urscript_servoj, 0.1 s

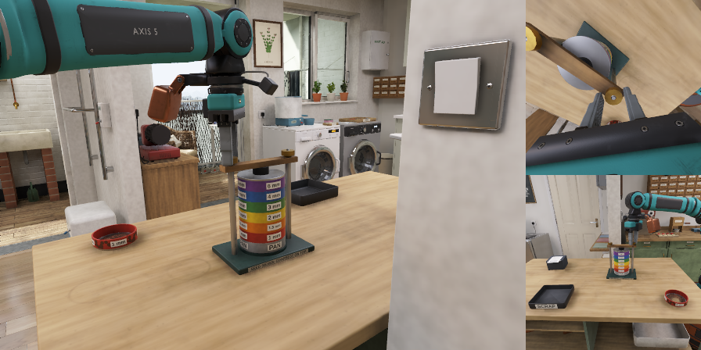R joints -1 16 68 0 96 -118, 818 10 222, 0 0 -100, -88 -48 0, 36. Base. Camera 324 -435 342, 78 58 -23, 59 -81 -2
servoj([-0.0121, 0.2874, 1.1785, 0.0014, 1.6680, -2.0586])
rq_move(172)
set_base([0.000, 0.000, 0.0000])

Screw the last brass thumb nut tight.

servoj([-0.0122, 0.2878, 1.1787, 0.0015, 1.6684, -2.1477])
rq_move(218)
